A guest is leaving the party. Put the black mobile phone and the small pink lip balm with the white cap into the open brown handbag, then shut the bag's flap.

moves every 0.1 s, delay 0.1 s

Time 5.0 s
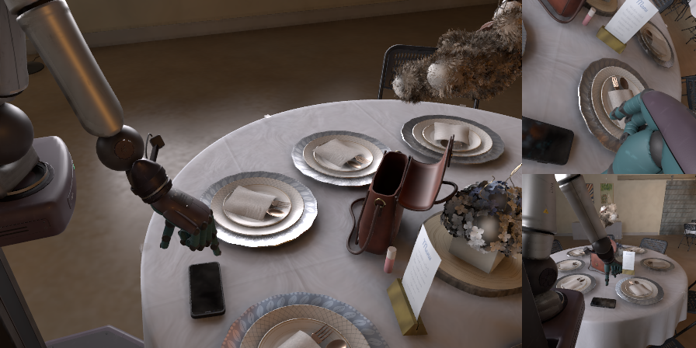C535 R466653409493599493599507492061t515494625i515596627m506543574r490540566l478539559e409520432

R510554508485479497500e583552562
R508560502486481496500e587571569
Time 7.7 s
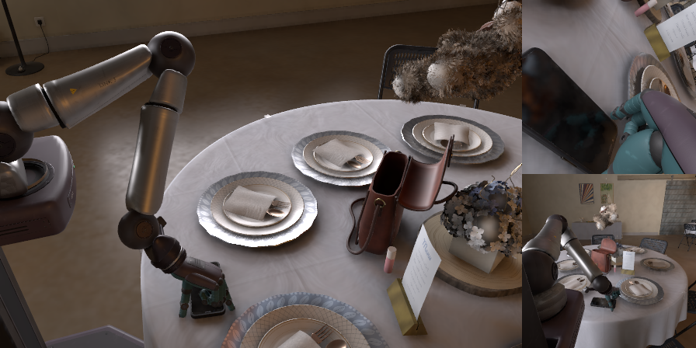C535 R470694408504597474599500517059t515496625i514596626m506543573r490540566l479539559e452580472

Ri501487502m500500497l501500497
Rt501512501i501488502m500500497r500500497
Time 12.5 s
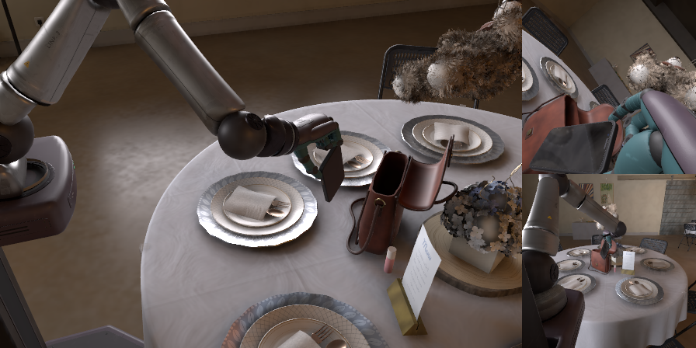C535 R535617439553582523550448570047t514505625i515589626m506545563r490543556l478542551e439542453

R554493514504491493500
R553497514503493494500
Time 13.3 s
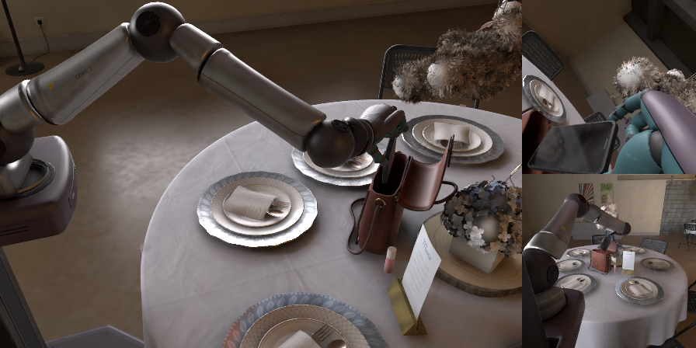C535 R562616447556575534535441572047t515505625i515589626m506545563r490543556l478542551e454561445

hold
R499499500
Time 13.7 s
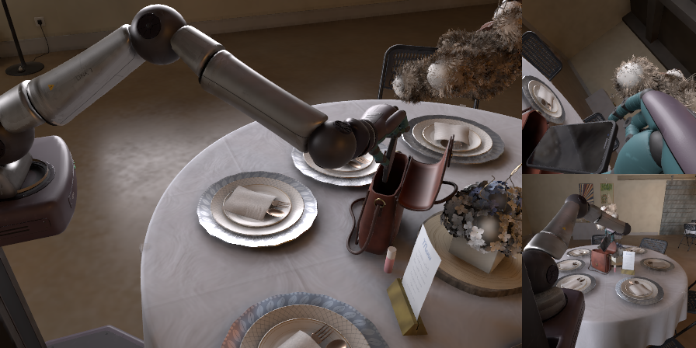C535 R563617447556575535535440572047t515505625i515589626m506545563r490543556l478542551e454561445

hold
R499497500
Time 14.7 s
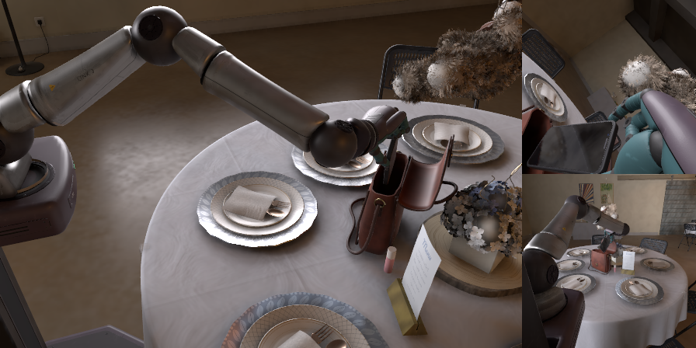C535 R565621451556577532535444575047t515505625i515589626m506545563r490543556l478542551e455563447

R513538529490499503500
R514539530490500503500
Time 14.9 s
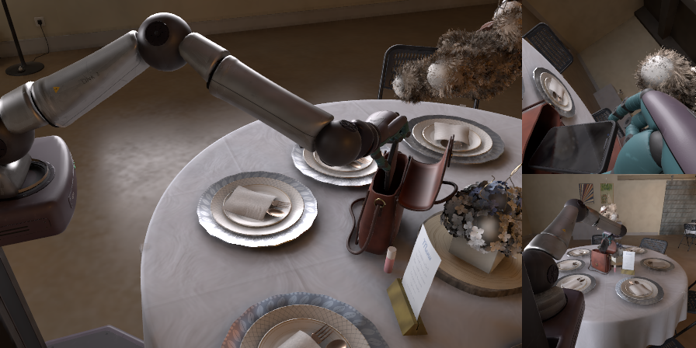C535 R567628455554580528536449578047t515505625i515589626m506545563r490543556l478542551e456567449

R514539530489500503500e508532517
R514539530489500503500
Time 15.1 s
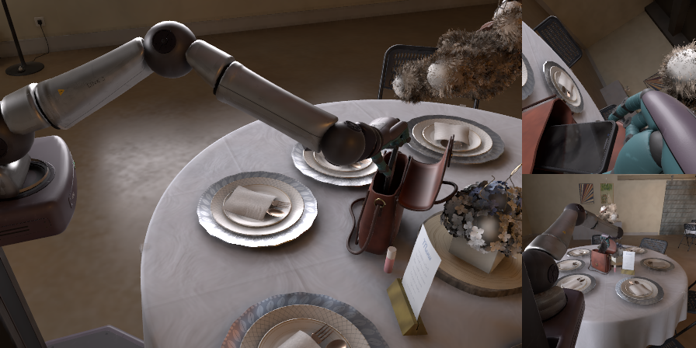C535 R570634460552582523537455581047t515505625i515589626m506545563r490543556l478542551e458572451

R514539530490500503500
R514538529490500503500
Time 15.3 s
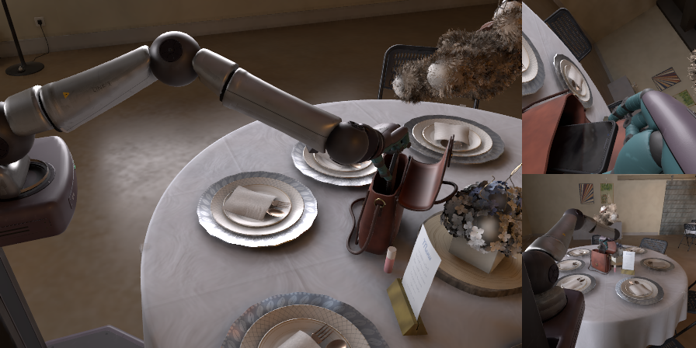C535 R571640464551584518537459583047t515505625i515589626m506545563r490543556l478542551e458575453

R512534527491500503500
R510528524492500502500
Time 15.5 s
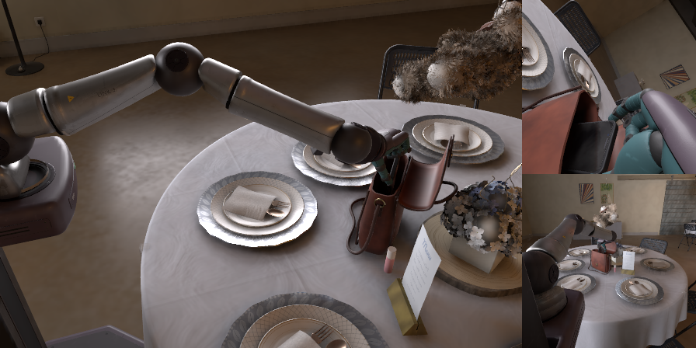C535 R574648470548587513538466586047t515505625i515589626m506545563r490543556l478542551e460583455

R509522520494500502500
R508519518495500501500
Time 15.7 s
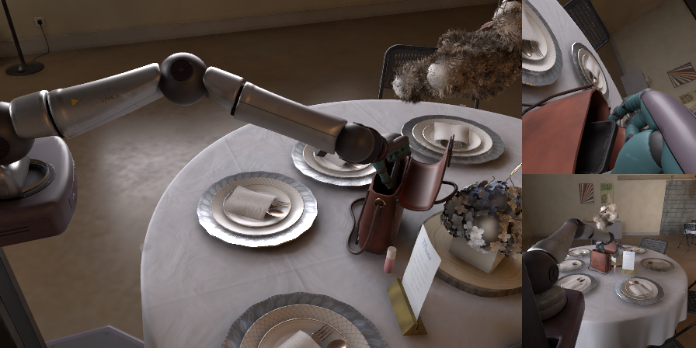C535 R576652473547588509539470587047t515505625i515589626m506545563r490543556l478542551e461588456

R508517517496500501500
R507515515497500501500t500511500i501490500
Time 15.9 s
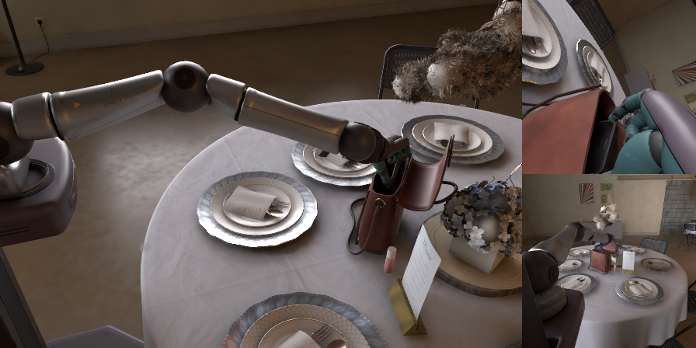C535 R578655476546588507539473588047t515505625i515589626m506545563r490543556l478542551e461592456

R505510510498500501500t500504500i500497500
Rt500499500i500501500
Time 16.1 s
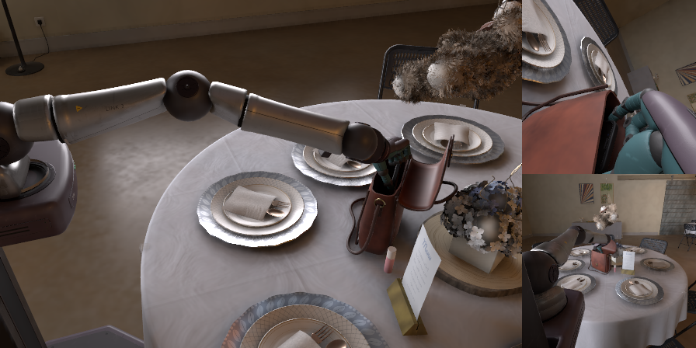C535 R579658478545589505539475589048t515505625i516590626m506545563r490543556l478542551e462596454

Rt500497500i500503500
Rt500495500i500505500
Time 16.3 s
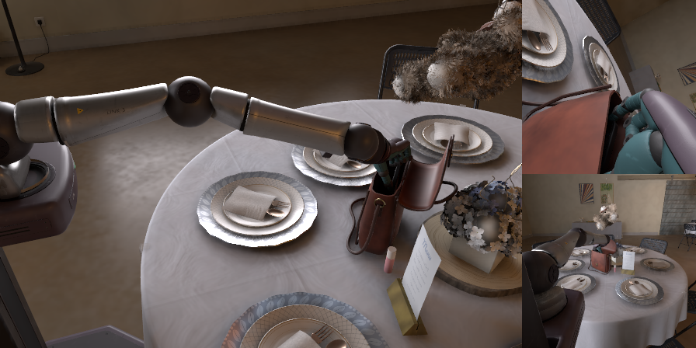C535 R579658479545589505539475589049t515504625i516591626m506545563r490543556l478542551e462597454

hold
hold
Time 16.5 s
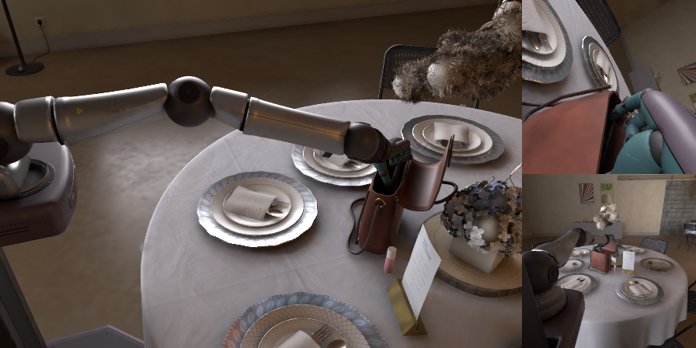C535 R579658479545589505539475589055t515500625i516595626m506545563r490543556l478542551e462597454

hold
hold
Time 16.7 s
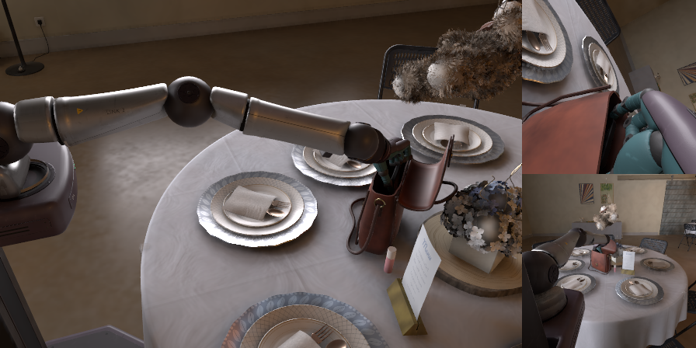C535 R579658479545589505539475589056t515499625i516595626m506545563r490543556l478542551e462597454

hold
hold
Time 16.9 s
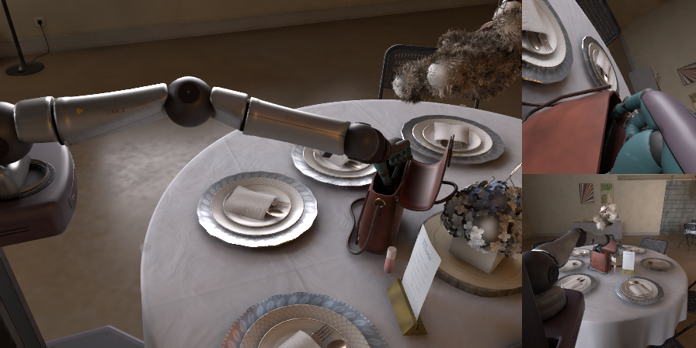C535 R579658479545589505539475589056t515499625i516595626m506545563r490543556l478542551e462597454

hold
R498500499
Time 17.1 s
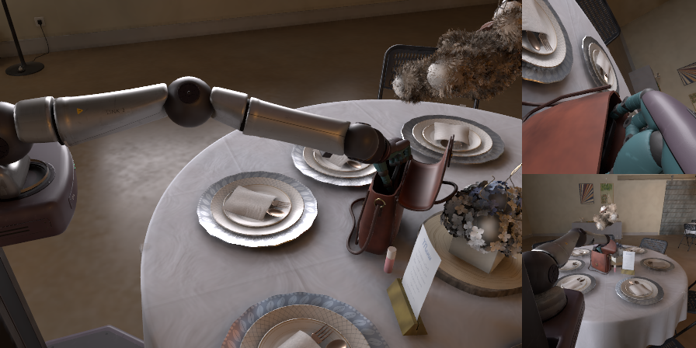C535 R579658479545589505539475589056t515499625i516595626m506545563r490543556l478542551e462597454

hold
hold
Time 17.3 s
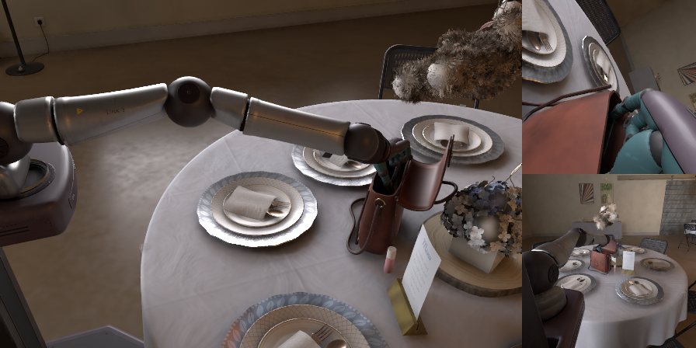C535 R579658479545589505539475589056t515499625i516596626m506545563r490543556l478542551e462597454

hold
R495491499
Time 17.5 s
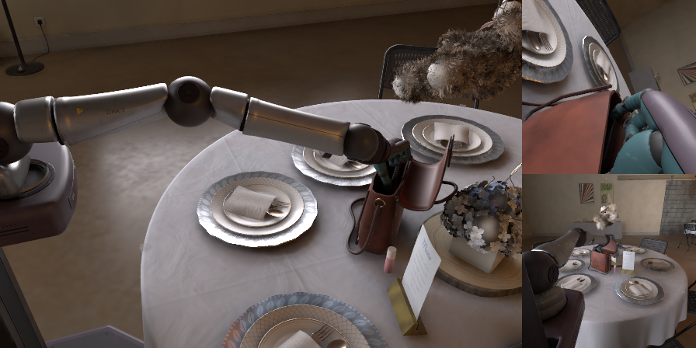C535 R579658479545589505539475589056t515499625i516596626m506545563r490543556l478542551e462597454

R492482498i500499500
R488472499
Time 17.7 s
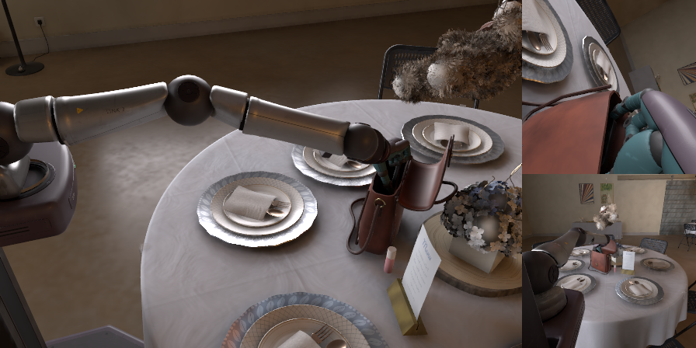C535 R578656478545589505539475589056t515499625i516595626m506545563r490543556l478542551e462594456

R485466497t500504500i499495500m500498512r500497510l501498509e490468518
R482461493501503501500t500510500i499489500e485462521
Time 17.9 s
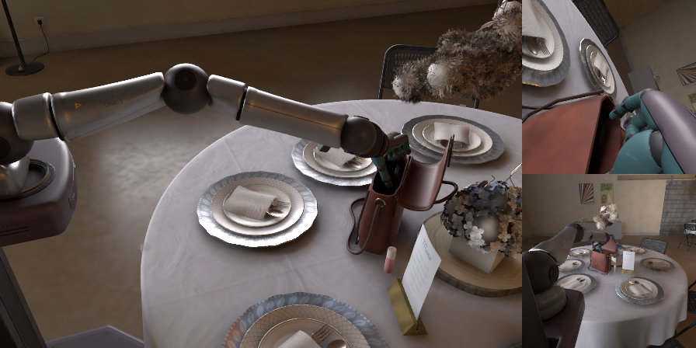C535 R576651478545589505539475589054t515500625i515593626m506544565r490542558l479541553e460589458

R479460486503508501500t500510500
R478468477506515502500t500509500i500490500
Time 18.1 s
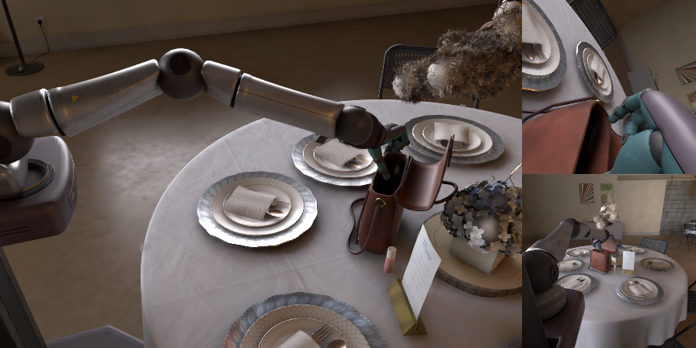C535 R573645477545589505542474587042t515507625i515585626m506543574r490540565l479539559e457582462

R479480468509522504500t500509500i501490500
R480490462511526505500t500509500i500491500
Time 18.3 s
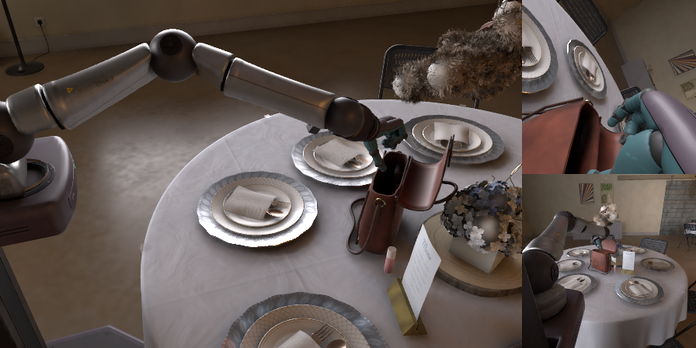C535 R570640472545589504551471581034t515512625i515580626m506543575r490540566l479539560e454574465

R482495458512528505500t500507500e484473509
R482498457511529505500t500502499i500494499m500500499l500500499
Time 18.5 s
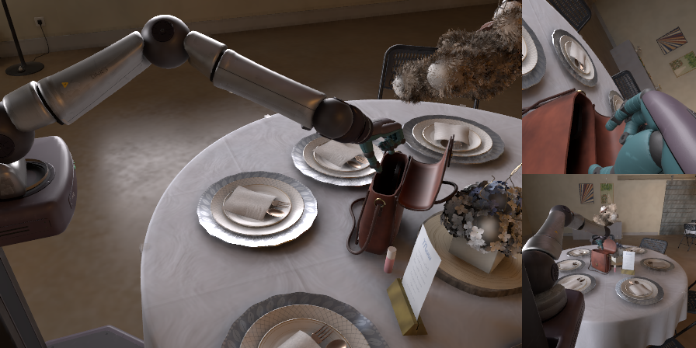C535 R567640466542590503564467569027t515517625i515575626m506543574r490540566l479539560e451569466

R483502455511529505500t500502500i500499500m500500499l500499500
R485507454511529505500t500501500m500501500
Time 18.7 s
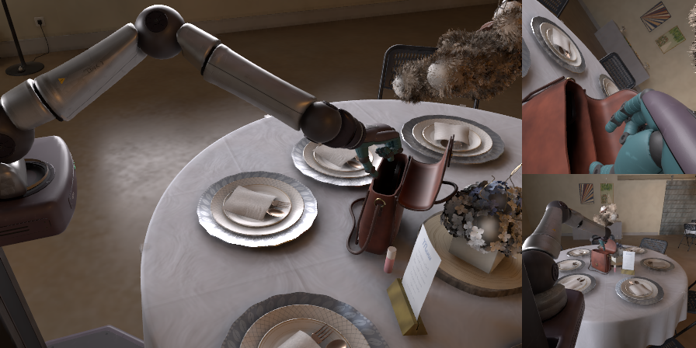C535 R564640458540591502576465555025t515518624i515573625m506543574r490540566l479539559e449565467

R487513452512529504500m500500501
R488518451512529504500
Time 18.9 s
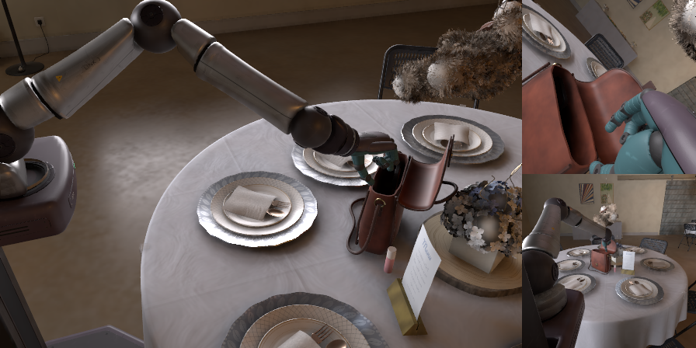C535 R562641451538592502584464540025t515519625i515574626m506544574r490540566l479539560e448563467

R490523452511528504500
R495532459510525504500
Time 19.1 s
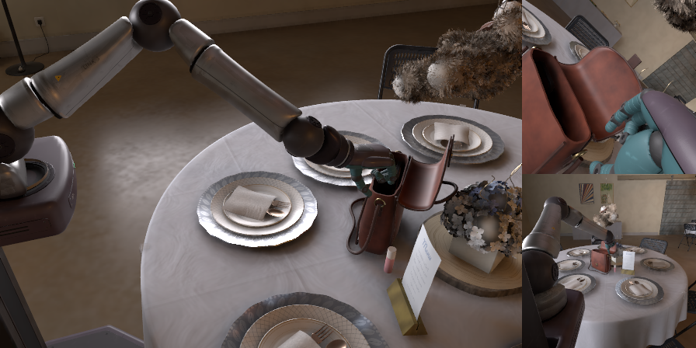C535 R560644445537593502589463527025t515519625i515574626m506543574r490540566l479539560e448563467

R502541469508521504500
R509548482506516503500
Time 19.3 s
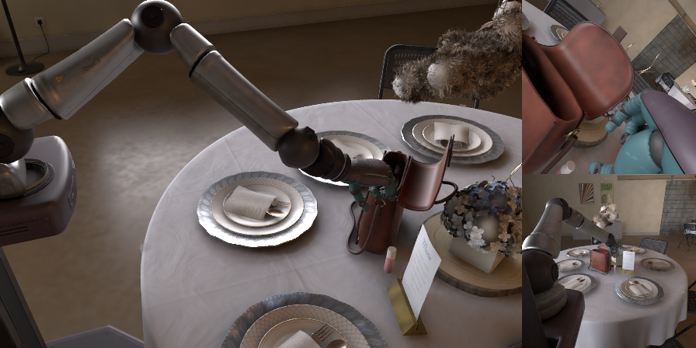C535 R560651437535594503593465509025t515519625i515574626m506543575r490540566l479539560e450566465

R513549493504510502500
R513543500502506500500
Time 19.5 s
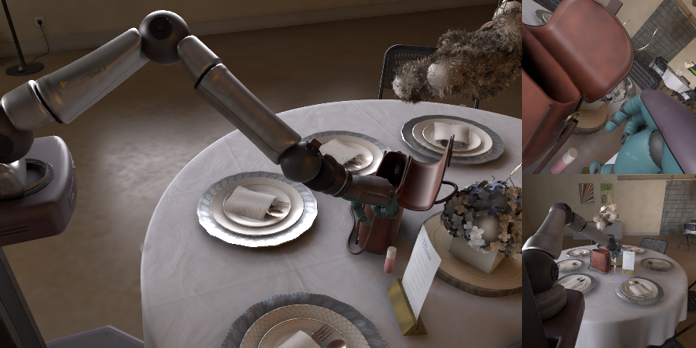C535 R562660435534594503594466501025t515519625i515574626m506543575r490540566l479539560e453572464

R511534501501503500500
R507520501
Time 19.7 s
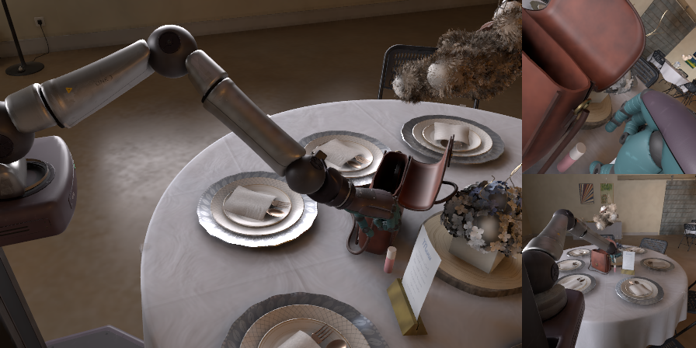C535 R564665435534594503594466499025t515519625i515574626m506543575r490540566l479539560e455575464

hold
hold
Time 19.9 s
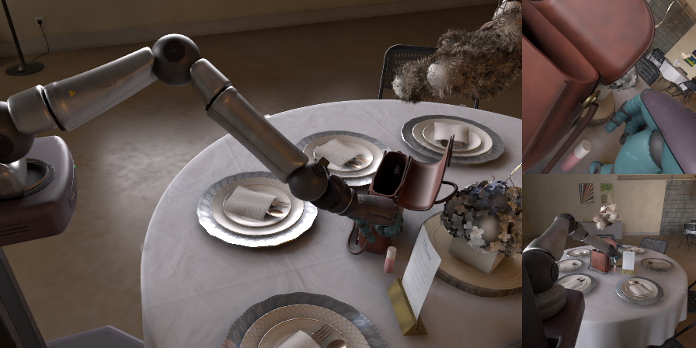C535 R565669435533594503594467498025t515519625i515574626m506543575r490540566l479539560e456580464

hold
hold
hold
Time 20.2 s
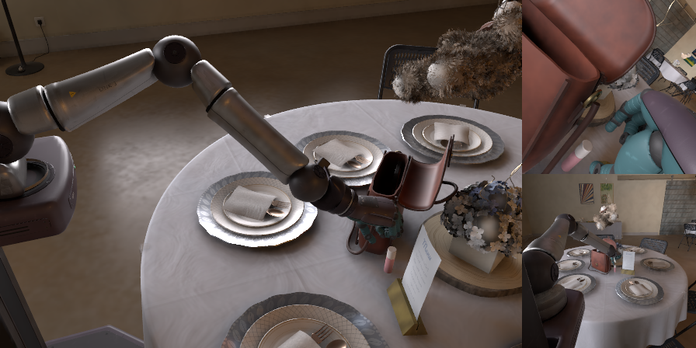C535 R565669435534594503594466498025t515519625i515574626m506543575r490540566l479539560e456580464

hold
R500499500
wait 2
R499500500
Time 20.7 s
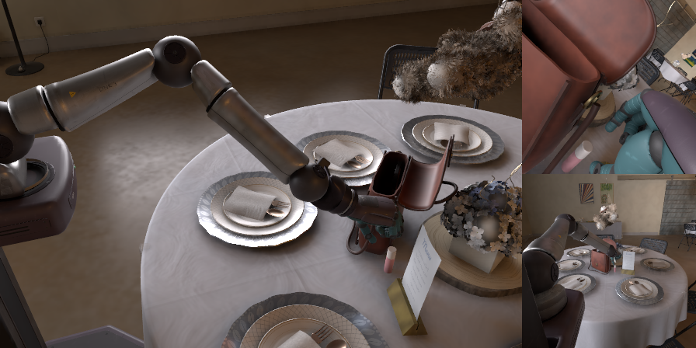C535 R565669436534594503594466498025t515519625i515574626m506543575r490540566l479539560e456580464

hold
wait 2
R502509500t500501500i500499500
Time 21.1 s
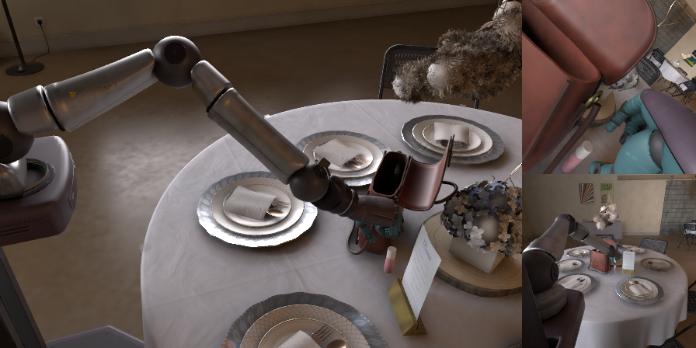C535 R565669436534594503594466498025t515519625i515574626m506543575r490540566l479539560e456581464

R506519501t500502500i500497500
R509526502t500506499i500493499m500500499r500500499l500501499
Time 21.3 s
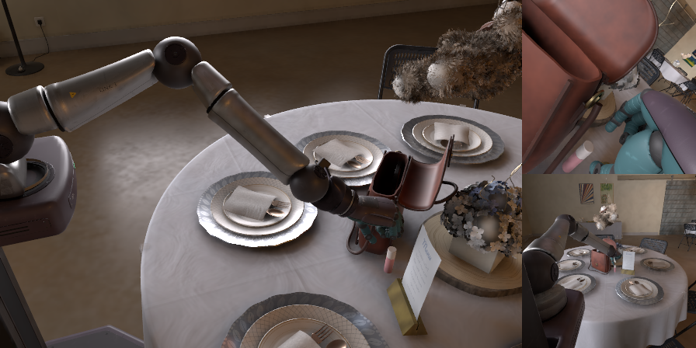C535 R566670436534594503594466498024t515519625i515574626m506543575r490540566l479539560e456581464

R510527502t500501500i500498500m500501500r500501500l500501500
R508524502t500501500r500500501
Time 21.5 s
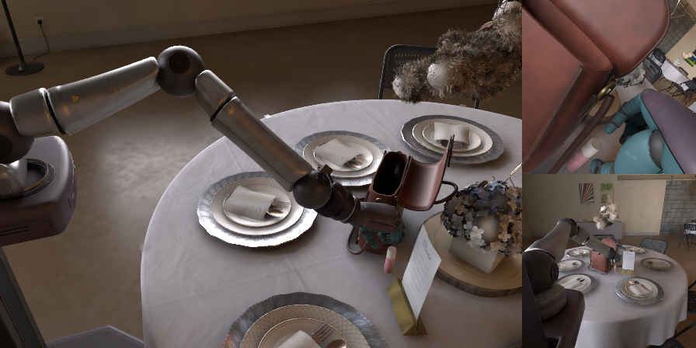C535 R568675436533594503594467498019t515523624i515570625m506543574r490540565l479539559e458585463

R506521501r500500501
R504513501
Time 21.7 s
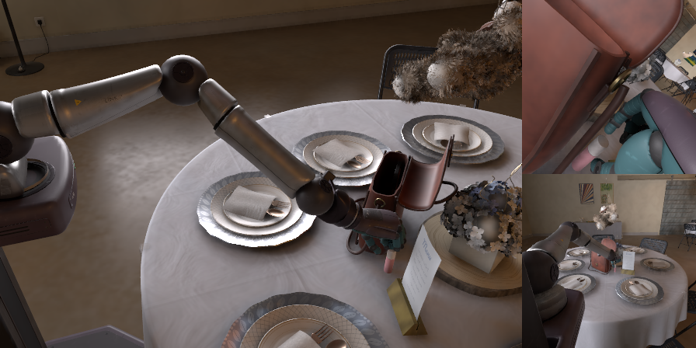C535 R569680437533594503594467498021t515522624i515571626m506544574r490540566l479540560e459591462

hold
hold
